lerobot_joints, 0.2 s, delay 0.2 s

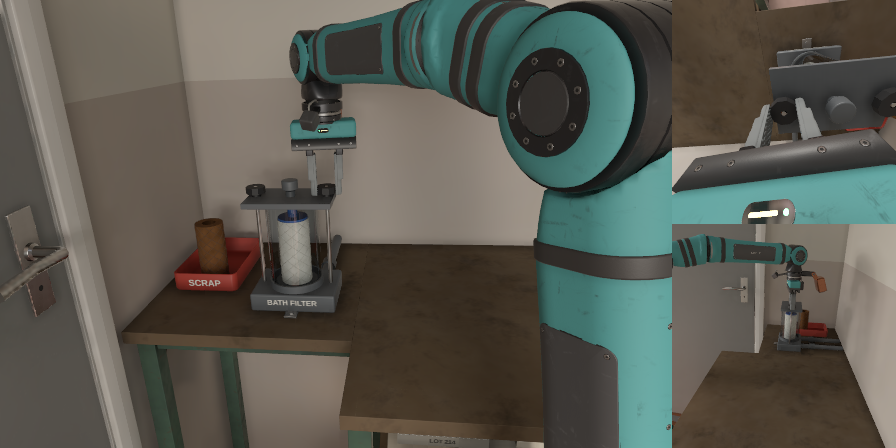R joints 8 4 88 0 87 22, 697 -87 225, 0 0 -100, 50 86 0, 32. Camera -50 324 469, 81 -47 -35, -51 -86 -4
{"j1.pos": 7.7, "j2.pos": 4.2, "j3.pos": 88.1, "j4.pos": -0.1, "j5.pos": 87.4, "j6.pos": 22.5, "grip.pos": 29}

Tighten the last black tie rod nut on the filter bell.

{"j1.pos": 7.7, "j2.pos": 4.3, "j3.pos": 88.1, "j4.pos": 0.0, "j5.pos": 87.6, "j6.pos": 82.1, "grip.pos": 21}
